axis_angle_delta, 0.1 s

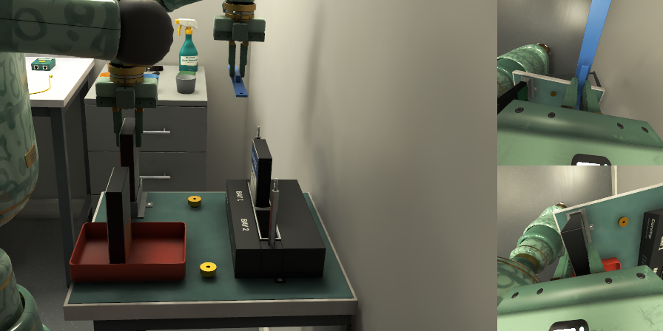R 303 125 966, 0 0 -100, 100 0 0, 26. L 529 326 1061, -1 1 -100, 100 0 -1, 11. Base. Camera 417 -915 1356, 11 91 -39, 99 -10 5

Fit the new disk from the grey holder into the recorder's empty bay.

right position: 0.3 -0.3 3.3; rotation: 0.26 -0.78 0.57 0.1; gripper: 0.0
left position: 0.0 0.0 0.0; gripper: 0.0
